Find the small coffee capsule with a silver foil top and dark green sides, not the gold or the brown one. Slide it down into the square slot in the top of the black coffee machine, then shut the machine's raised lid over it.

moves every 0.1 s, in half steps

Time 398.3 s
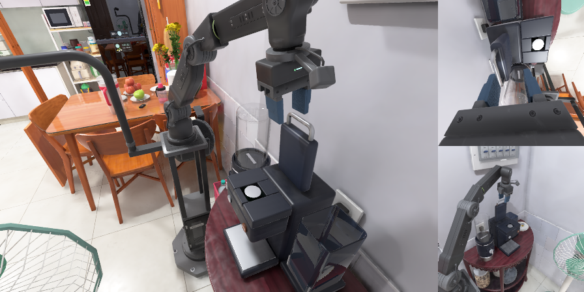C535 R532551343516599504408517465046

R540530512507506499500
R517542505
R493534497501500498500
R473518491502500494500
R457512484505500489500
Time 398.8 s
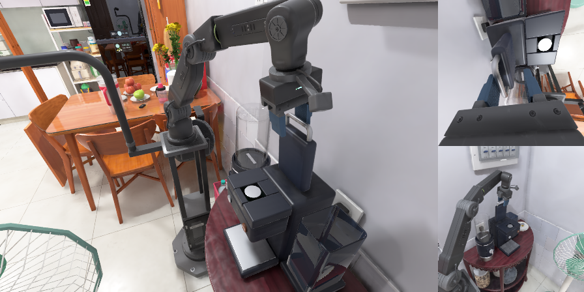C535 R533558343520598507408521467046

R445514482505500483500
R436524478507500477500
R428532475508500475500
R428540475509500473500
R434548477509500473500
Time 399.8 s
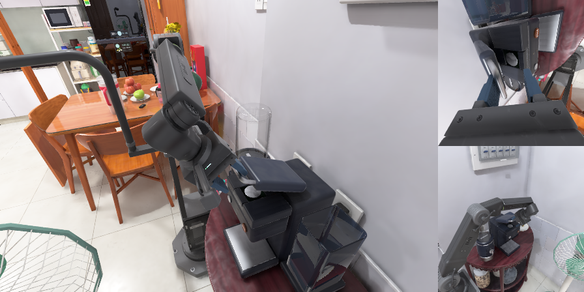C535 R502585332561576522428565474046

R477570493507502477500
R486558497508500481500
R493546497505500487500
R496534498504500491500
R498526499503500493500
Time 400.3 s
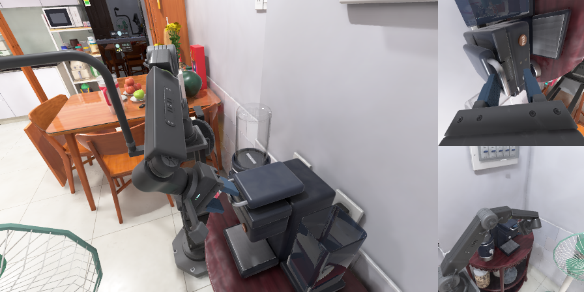C535 R499598331571565525438576478046

R500516500
hold
hold
R496492498500500500540
R490478498500500500540
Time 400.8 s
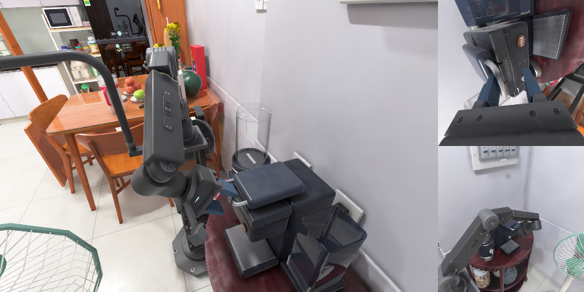C535 R499598331572564525439577479046

R479462494500500500540
R468452489500500500540
R464448487500500500540
R464450487500500500539
R473464491
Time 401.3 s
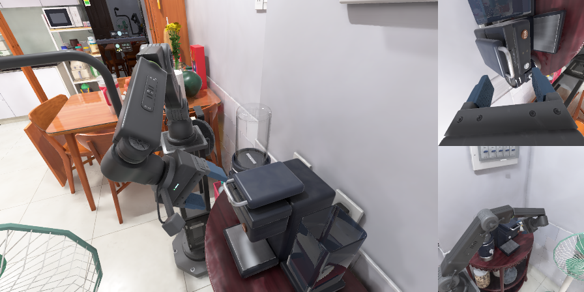C535 R490586328572564525439577478077

R483478495
R491488496
hold
hold
hold
hold
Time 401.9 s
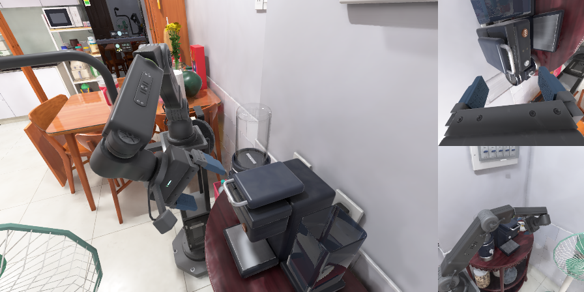C535 R489584327572564525439577479093

hold
hold
hold
hold
hold
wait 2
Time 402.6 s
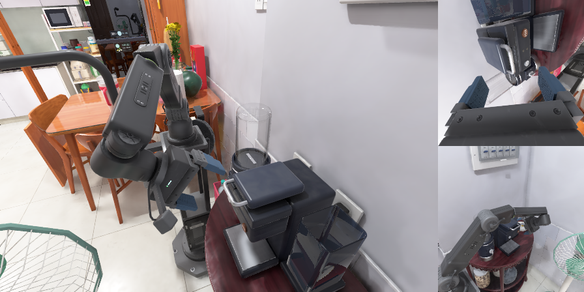C535 R489584327572564525439577479093

hold
hold
hold
hold
hold
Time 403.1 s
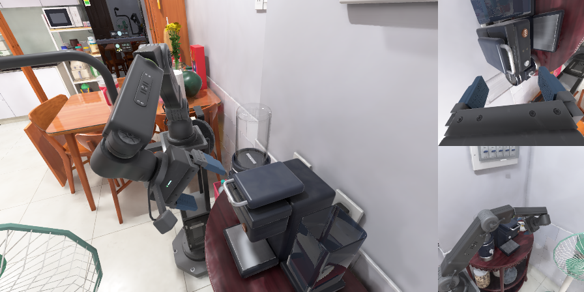C535 R489584327572564525439577479093

done
